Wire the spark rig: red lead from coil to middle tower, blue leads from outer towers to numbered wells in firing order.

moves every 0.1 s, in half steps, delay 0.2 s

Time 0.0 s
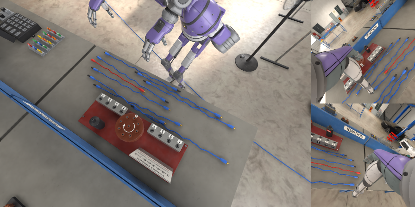C567 R421640436500600500421500439096t515488623i521606624m504606625r487607622e438627518 L495624367500600500579500561096t515512623i521394624m504394625r487393622e574621378

hold
Lm500502500
Li498500500m500519499r500511501
Li496500500m500544485r500542494
Li495500500m501555462r502564467
Lm502542456r503552448
Li498500500m502518468r502524455
Lm501504487r501503475
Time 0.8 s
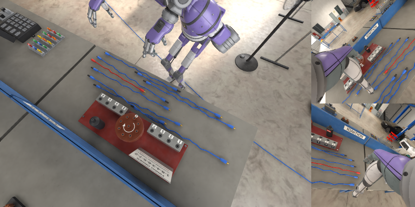C567 R421640436500600500421500439096t515488623i521606624m504606625r487607622e438627518 L495624367500600500579500561074t515512623i516395624m505452591r489457592e574621378

Lm501501494
Lm500500496
Rm500498500 Lr500500499
Ri498500500m500481499r500489501 Lm500500498
Ri496500500m500456485r500458494
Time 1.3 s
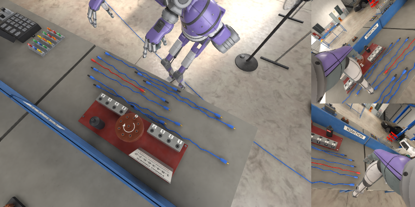C567 R421640436500600500421500439096t515488623i521606624m504606625r487607622e438627518 L495624367500600500579500561072t515512623i516394624m506456575r490460567e574621378

Ri495500500m502445462r502436467
Rm502458456r503449447
Ri498500500m502482468r502477457
Rr501496479
Rm500499494r500499493
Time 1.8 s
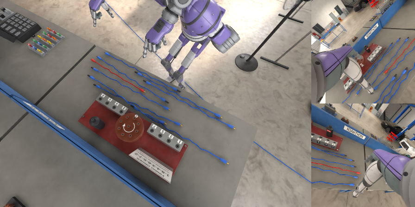C567 R421639436500600500421500439071t515488623i516604624m506544582r490540575e438627518 L495624367500600500579500561072t515512623i516394624m506456574r490460567e574621378

Rm500500496r500500495
R500494500r500501496 L500494500e491506496
R502478501e503482500 L502478501e476508492
R502458501499500502500e504468498 L502460504499500502500e464502491
R502444501e507456498 L503446502e461490496
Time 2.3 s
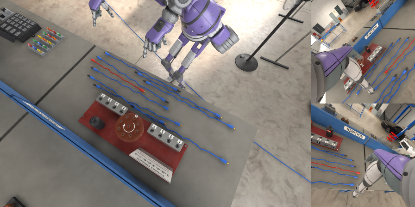C567 R421638437500600500421500439072t515488623i516605624m506544575r490540566e438625518 L495622367500600500579500561072t515512623i516394624m506456574r490460567e572622377

R502440501e510450497 L502442501e460480500
R500454500e508456499 L500454500e469478502
R500462500e507460500 L498462499e473478502
R498466499e506460502 L498466499e475482504
R497480498e505468504 L497480498501500498500e478490503
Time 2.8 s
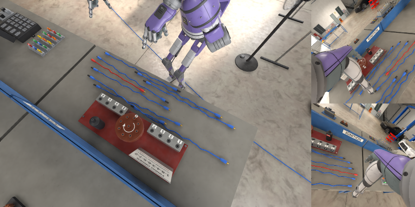C567 R421624437499600499421499439072t515488623i516605624m506544575r490540566e440614518 L495609368499600499579501562072t515512623i515394624m506456574r490460567e563617377

R497498498501500498500 L497496498e483502500
hold
hold
hold
hold
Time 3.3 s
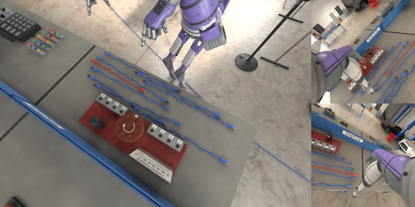C567 R420623436500600500421500439072t515488623i516605624m506544575r490540566e441610518 L495607367500600500579500562072t515512623i516394624m506456574r490460567e560617378

hold
R502502494497500498500
R509506484492500491500
R518512473488500483500
R526516462481500476500e498510496
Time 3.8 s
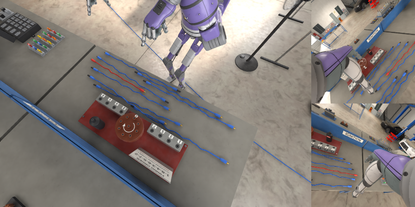C567 R421623435502600498421500439072t515488623i516605624m506544575r490540566e441611518 L495607367500600500579500562072t515512623i516394624m506456574r490460567e560617378

R534518451474502468500e498506499
R543518439468504456500e497516498
R550514433463508445500e495522494
R555508429459512435500e494524498
R557498427457516423500e495526494
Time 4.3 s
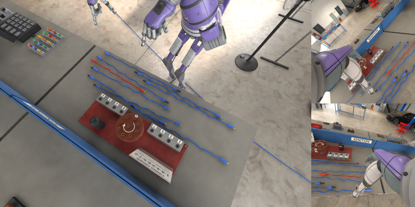C567 R432627421533591474421512440072t515488623i516605624m506544575r490540566e440614516 L495606367499600500579501562072t515512623i516394624m506456574r490460567e560617378

R552486427457520413500e495532494 L500500500
R543466425455526399500e496530492
R523464430458532389500e495536494
R495448436460538380500e496534495
R463452445465542369500e498540496
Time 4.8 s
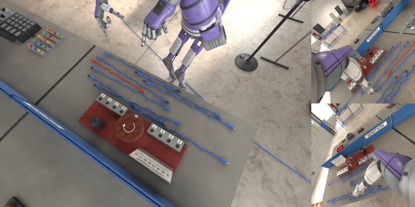C567 R445619401573528438434549443072t515488623i516605624m506544575r490540566e439621515 L495606367499600500579501562072t515512623i516394624m506456574r490460567e560617378

R431456456466546362500e498540496
R397478468468548356500e498542496
R364506481470552353500e500544497
R344536498470554353500e501540498
R336572515470558353500
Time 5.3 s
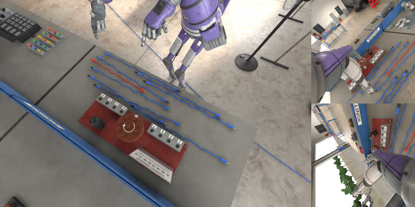C567 R423608390516439422495578438072t515488623i516605624m506544575r490540566e438631513 L495607367500600500579500562072t515512623i516394624m506456574r490460567e560617378

R343600530471560361500
R357614541469562367500e505526486
R383620547466562378500e506514482
R407618551465566386500e508506473
R432616554467566398500e507500468
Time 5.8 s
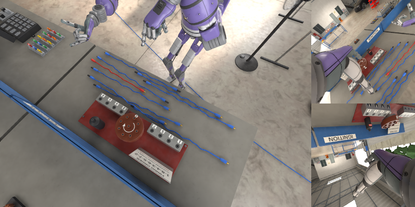C567 R381633399414468460529534411072t515488623i516605624m506544575r490540566e439639510 L495606367499600500579501562072t515512623i516394624m506456574r490460567e560617378

R458610553468566409500e510500470
R478600553473564420500e510498470
R496594552475562429500e510498470
R509582549480560440500e510496473
R517570545483554452500e508496479
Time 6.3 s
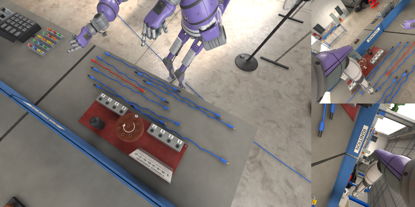C567 R371663415409539514485498401072t515488623i516605624m506544575r490540566e442640503 L495606367500600500579500562072t515512623i516394624m506456574r490460567e560617378

R521558538487546460500e507498480
R520544533490540467500e506498485
R519536524494532475500e506498485
R515524516496522485500e504498491
R508510509499512492500
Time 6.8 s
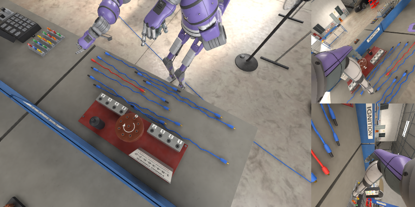C567 R377679426437568538447499415072t515488623i516605624m506544575r490540566e443639499 L495607367500600500579500562072t515512623i516394624m506456574r490460567e560617378

hold
R500502500
hold
hold
R500512500t500503501i500498501 L487546500492496491500t500497501i500502501e519504494
R500524500t500508501i500492501 L474594498485492484500t500492501i500508501e533508492
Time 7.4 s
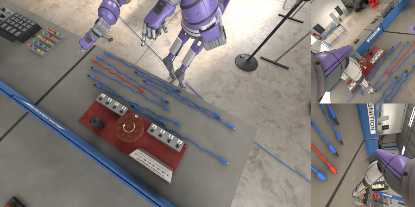C567 R378680427442570541443500418072t515488623i516605624m506544575r490540566e444639498 L495607367500600500579500562072t515512623i516394624m506456574r490460567e560617378

R500532500t500511501i500489501 L467624498481490478500t500489501i500512501e535504494
R500528500t500512501i500488501 L467622498483490480500t500488500i500512500e512510497
R500530500498500499500t500512500i500487500 L468620499483490480500t500488500e490526497
R500532500t500512500i500487500 L468622499483490480500t500488500i500508499e471536498
R498528499t500511500i500488500 L467618498482490481500t500486500i500511500
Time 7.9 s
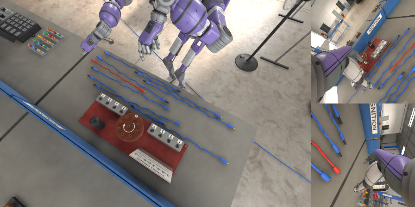C567 R378688427442571541443500418050t515502625i516590626m506544575r490540566e444643497 L488634366517597486573497568050t515498624i516410625m506456574r490460567e564620376

R499528502t500512500i500488500 L468618496480490480500t500487500i500513500
R500532503t500510500i500488500 L467624498481490478500t500489500i500513500
R500528500t500509500i500488500 L467622498480490480500t500491500i500512500
R501530498t500509500i500495500 L467620498482492481500t500492500i500510500e440542517
R501530498t500509500i499495500 L468622499480492480500t500493500i500504500e439544522
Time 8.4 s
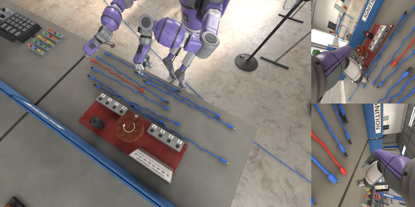C567 R378695427442571540443500418023t515519625i516571625m506544575r490540566e445646497 L480665365536589472566497575023t515480624i516427625m506456574r490460567e552631378

R500530500t500504499i500493499m500500499r500500499 L470622497480490480500t500497500i500503500e433548530
R500528500t500501500i500498500r500500499 L470620497482490481500t500501500i499500500e430554537
R500530500t500503499i500497499 L467622498482490481500t500495499i500507499m500500499r500500499
R500528500t501512497i501491497m500500498r500500498 L470614497482492481500t500498500i500501500m499500500
R500518500t500501500i499500500m500500501r500500501 L481574498487496488500t500492498i501507498m500500499
